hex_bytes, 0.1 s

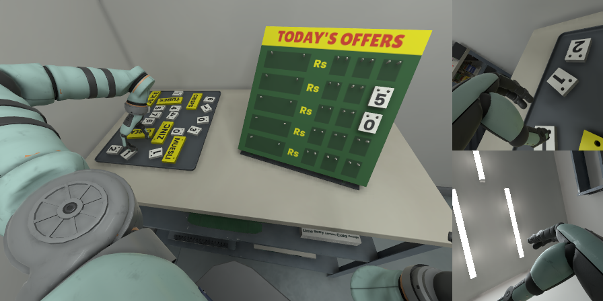R 223 167 13, -25 -88 39, 73 -44 -52, 81, tips 13 -10 103, 18 89 104, 3 90 105. L -343 414 423, 3 100 6, 64 -7 77, 42, tips 12 -12 104, 18 -66 105, 3 -67 105. Base. Head 39 42. Camera 482, -8 75 65, 99 10 0

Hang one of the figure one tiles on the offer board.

8008008008008008000008008008008008008008008008008B577784E8277F47C079A800800800800800800800800800800800800800800
